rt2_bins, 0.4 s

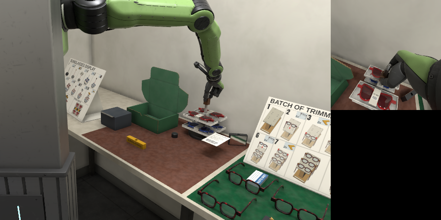R 431 -650 196, 22 21 -95, 67 -74 -1, 9, tips 15 30 124, 15 63 125, 7 45 63, -10 42 56. Base. Camera -805 -315 578, 94 -10 -34, -8 -99 7

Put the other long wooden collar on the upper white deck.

0 128 128 95 127 129 127 255 128 128 128 128 128 128 128 128 128 128 128 128 128 128 128
